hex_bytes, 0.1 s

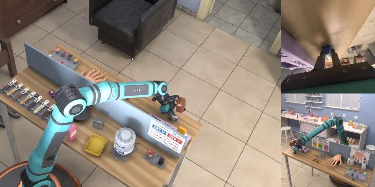R 396 1565 1210, 54 81 -24, 41 0 91, 21. Base. Camera 1583, 10 75 66, 99 -13 0

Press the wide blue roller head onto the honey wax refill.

8047FD80280280A800E4A800800800
